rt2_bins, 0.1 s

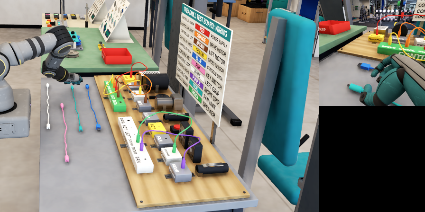R 362 504 839, 1 70 -71, 100 -1 0, 10, tips 14 23 90, 15 56 92, 5 36 62. Base. Camera 237 -1442 1542, 26 89 -38, 96 -25 7

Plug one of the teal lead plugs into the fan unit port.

0 128 134 122 128 128 128 222 128 128 128 128 128 128 128 128 128 128 128 128
